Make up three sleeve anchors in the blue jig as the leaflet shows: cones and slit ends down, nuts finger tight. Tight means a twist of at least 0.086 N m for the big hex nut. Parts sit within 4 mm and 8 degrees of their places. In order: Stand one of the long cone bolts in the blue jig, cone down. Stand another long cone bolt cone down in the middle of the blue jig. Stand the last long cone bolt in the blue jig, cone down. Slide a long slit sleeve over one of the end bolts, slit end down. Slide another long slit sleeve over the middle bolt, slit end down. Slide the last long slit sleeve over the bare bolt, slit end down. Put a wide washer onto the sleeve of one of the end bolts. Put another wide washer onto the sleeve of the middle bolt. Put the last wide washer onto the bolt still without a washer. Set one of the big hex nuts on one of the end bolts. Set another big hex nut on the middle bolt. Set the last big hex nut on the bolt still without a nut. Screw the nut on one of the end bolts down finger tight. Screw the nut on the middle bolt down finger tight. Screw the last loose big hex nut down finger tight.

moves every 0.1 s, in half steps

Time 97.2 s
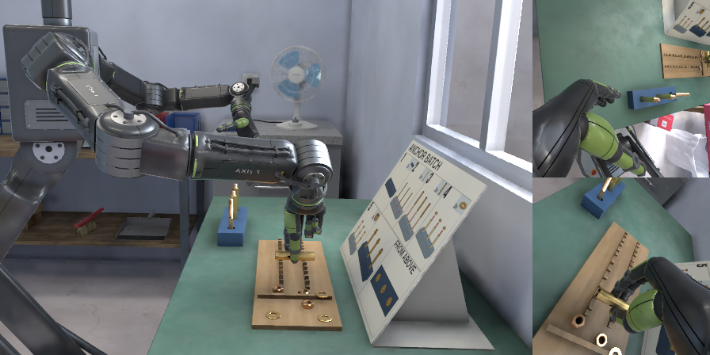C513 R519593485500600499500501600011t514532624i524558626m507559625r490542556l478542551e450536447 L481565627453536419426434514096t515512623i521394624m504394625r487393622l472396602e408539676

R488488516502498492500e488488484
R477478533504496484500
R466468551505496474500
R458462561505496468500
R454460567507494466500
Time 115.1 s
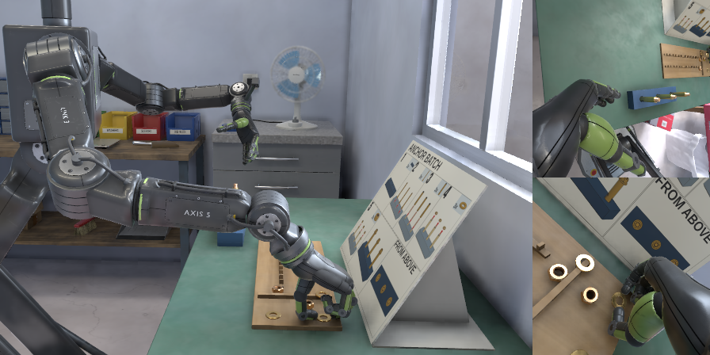C513 R532609451500600500599500517011t517528607i518564608m507544572r490540564l479539558e433552445 L481565627453536419426434514096t515512623i521394624m504394625r487393622l472396602e409539676

R498482500m500500497r500500497
R498478502t500503498m500500497r500500497l500500498
R498470502m500500497r500500497l500500498
R500460500
R500458500m500500497r500501498l500501498
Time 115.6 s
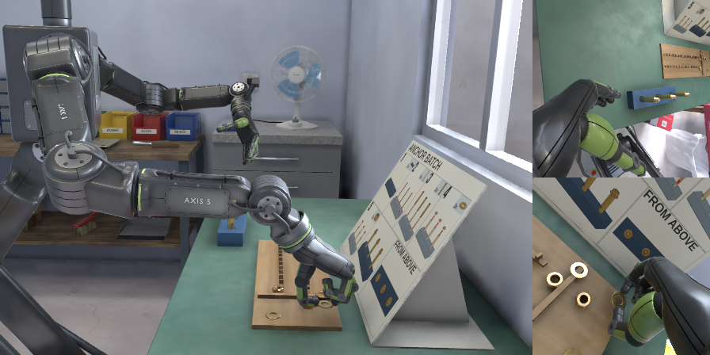C513 R532602451500600500599500517011t517528607i518564609m507544568r490540560l479539555e432549443 L481565627453536419426434514096t515512623i521394624m504394625r487393622l472396602e409539676

R498464502
R498478502
Ri501495497m500501498r499501498l500501498
R498496500
hold
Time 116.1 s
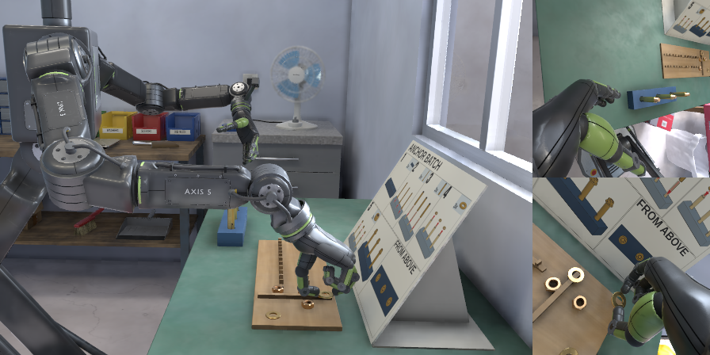C513 R532599451500600500599500517011t517528607i518564608m507545564r490542557l478541552e432547442 L481565627453536419426434514096t515512623i521394624m504394625r487393622l472396602e409539676

hold
hold
R498496502
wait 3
R491482520500496492500
R481464541500494484500
R474448557499492476500
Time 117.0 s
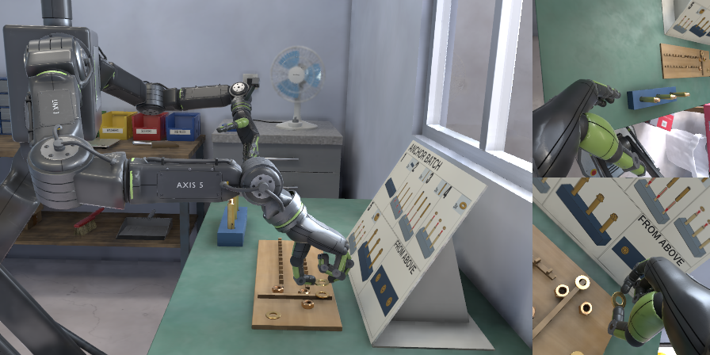C513 R530594457508600499598492520011t517528607i518564608m507545564r490542557l478541552e428546439 L481565627453536419426434514096t515512623i521394624m504394625r487393622l472396602e409539676

R470440571501488470500e447498482
R466436579501486468500
R466438579501486468500
R468436579501486466500
R468438581501488468500
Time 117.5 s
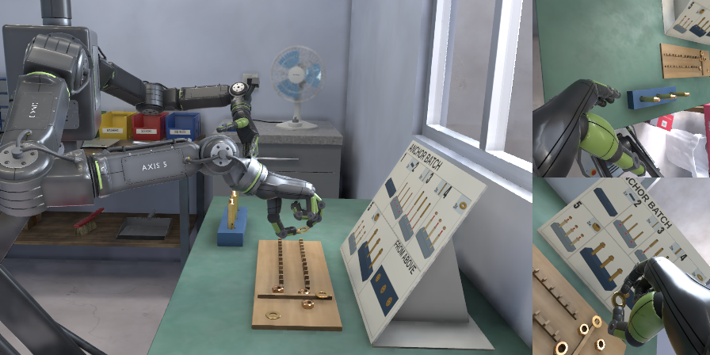C513 R523577478538592502588463531011t517528607i518564608m507545564r490542557l478541552e415548437 L481565627453536419426434514096t515512623i521394624m504394625r487393622l472396602e409539676

R466444583499488470500
R465452587497486474500
R465462591497486480500
R465472595498486484500
R465482597496486490500
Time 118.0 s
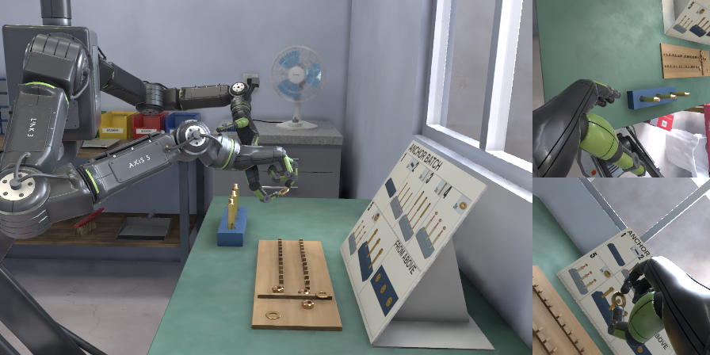C513 R514567502556583506574448542011t517528607i518564608m507545564r490542557l478541552e410560444 L481565627453536419426434514096t515512623i521394624m504394625r487393622l472396602e409539676

R465490599494488494500
R465496599492488496500
R465498599492488498500
R465500599494488502500
R465502599494486508500
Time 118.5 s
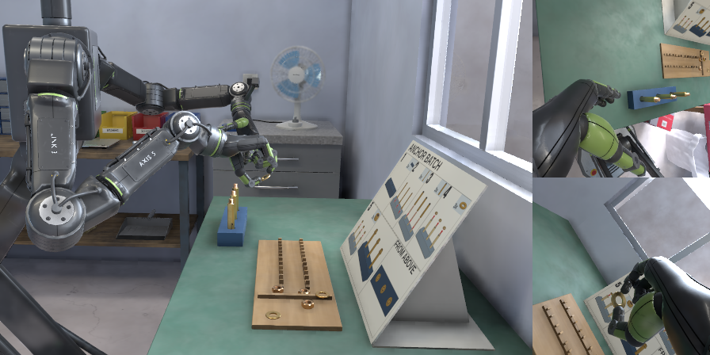C513 R505566529556583506568450553011t517528607i518564608m507545564r490542557l478541552e416571458 L481565627453536419426434514096t515512623i521394624m504394625r487393622l472396602e409539676

R467506599492486512500
R469508597492486516500
R469510599493486522500
R469512597493486526500
R469514597493486528500
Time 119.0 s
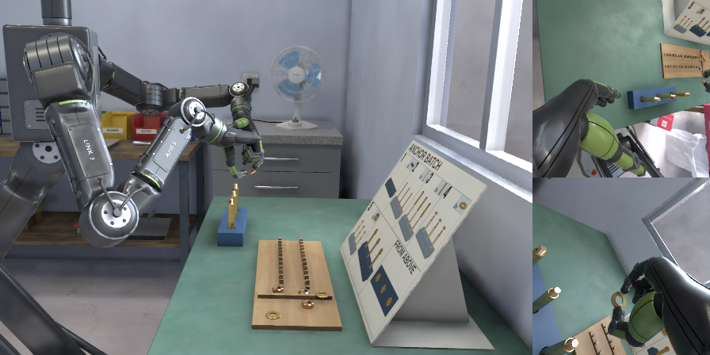C513 R496570555538592505569468565011t517528607i518564608m507545564r490542557l478541552e432578479 L481565627453536419426434514096t515512623i521394624m504394625r487393622l472396602e409539676

R469514597493486530500
R471514597493486530500
R471516595493486528500e547488587
R471520591493486526500e556472560
R474524579495488524500e561462536
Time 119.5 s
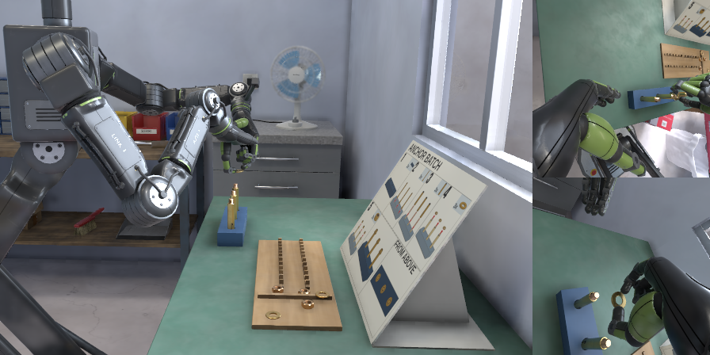C513 R488576581513599500565491575011t517528607i518564608m507545564r490542557l478541552e446575501 L481565628453536419426434514096t515512623i521394624m504394625r487393622l472396602e409539676

R483528549496494516500e542470511
R493532520500498508500e512490498
R496520502
Rt500502499i500494497r500501500
R498498498
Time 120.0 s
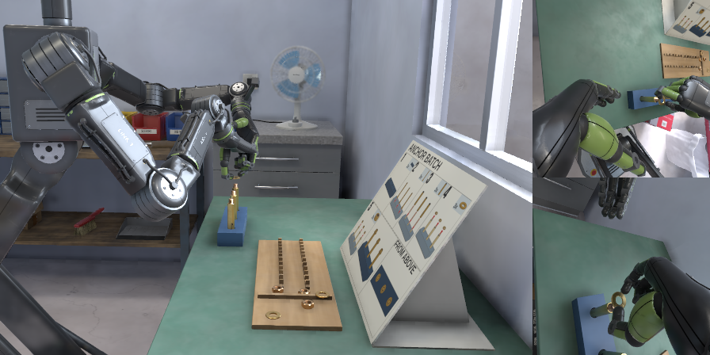C513 R486581586507600500564496576011t517528607i518564608m507545564r490542557l478541552e450572503 L481565627453536419426434514096t515512623i521394624m504394625r487393622l472396602e409539676

hold
hold
hold
R500498496
R500498494
hold
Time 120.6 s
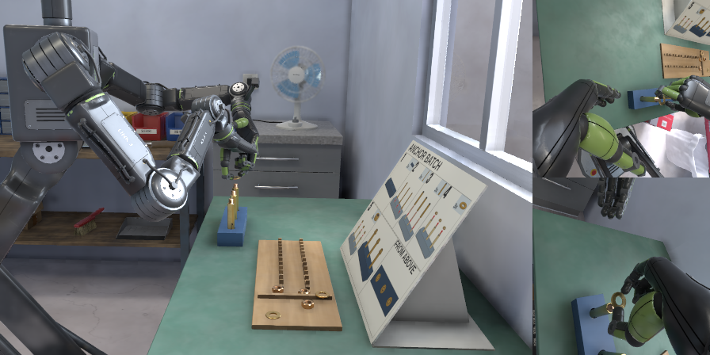C513 R486581586507600500564495576011t517528607i518564608m507545564r490542557l478541552e450572502 L481565628453536419426434514096t515512623i521394624m504394625r487393622l472396602e409539676

hold
R500498498
hold
R498500496
R496504494
R494506492
R494506492
